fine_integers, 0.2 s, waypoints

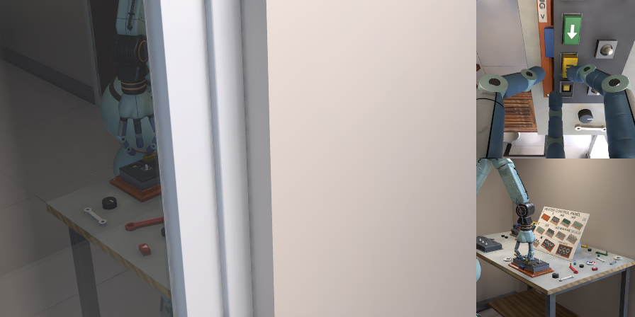R 207 -278 80, 0 1 -100, 86 -50 0, 31, tips 0 -23 147, 20 12 147, -21 12 147. Base. Camera 1716 -1249 905, -68 58 -44, 66 75 -4
20680,-27770,7995,-27192,-15597,-35,3082,0,-2313,14672,2029,1164,14656,-2060,1175,14698,0,0,0

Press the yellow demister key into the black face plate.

20215,-28036,6895,-27089,-15541,-67,3067,0,-2309,14676,2065,1234,14652,-1958,1087,14641,31,40,0
